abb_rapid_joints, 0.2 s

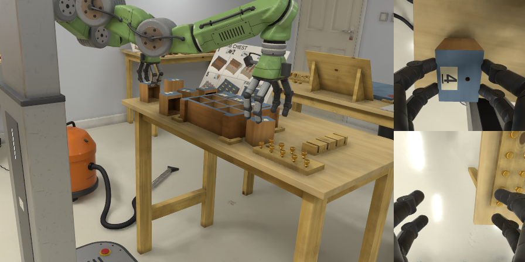R joints 52 -20 75 57 122 145 67, 324 -512 174, 0 0 -100, 100 5 0, 87, tips 19 -51 147, 18 51 146, -18 52 147, -18 -52 147. L joints 16 -13 56 59 135 127 -143, 476 311 87, 0 0 -100, 14 -99 0, 49, tips 18 32 146, 18 -33 146, -18 -33 146, -18 32 146. Torso joints 808. Base. Camera -399 -1126 435, 59 74 -32, 79 -62 4
T_ROB_R: MoveAbsJ [52.5,-20.1,74.6,56.9,122.2,145.3,66.8], vmax, fine, tool0;
T_ROB_R: g_MoveTo 86.7;
T_ROB_R: Set_thumb [18.6,-51.2,146.5];
T_ROB_R: Set_index [18.4,51.5,146.3];
T_ROB_R: Set_middle [-18.4,51.9,146.7];
T_ROB_R: Set_ring [-18.4,-51.8,146.7];
T_ROB_L: MoveAbsJ [16.2,-12.5,55.7,58.6,134.8,127.4,-143.5], vmax, fine, tool0;
T_ROB_L: g_MoveTo 49.2;
T_ROB_L: Set_thumb [18.4,32.0,146.1];
T_ROB_L: Set_index [18.4,-33.2,146.3];
T_ROB_L: Set_middle [-18.4,-33.0,146.3];
T_ROB_L: Set_ring [-18.4,32.3,146.0];
Set_torso [807.9];
Set_base [0.0,0.0,0.0];

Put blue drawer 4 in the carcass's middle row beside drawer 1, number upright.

T_ROB_R: g_MoveTo 86.5;
T_ROB_R: Set_thumb [18.6,-51.4,146.5];
T_ROB_R: Set_index [18.4,51.1,146.3];
T_ROB_R: Set_middle [-18.4,51.6,146.7];
T_ROB_R: Set_ring [-18.4,-51.7,146.7];
T_ROB_L: MoveAbsJ [16.3,-13.5,59.6,58.4,132.0,131.7,-146.3], vmax, fine, tool0;
T_ROB_L: g_MoveTo 34.5;
T_ROB_L: Set_thumb [18.4,5.1,136.4];
T_ROB_L: Set_index [18.4,6.1,130.6];
T_ROB_L: Set_middle [-18.4,6.2,130.6];
T_ROB_L: Set_ring [-18.4,-6.1,130.8];
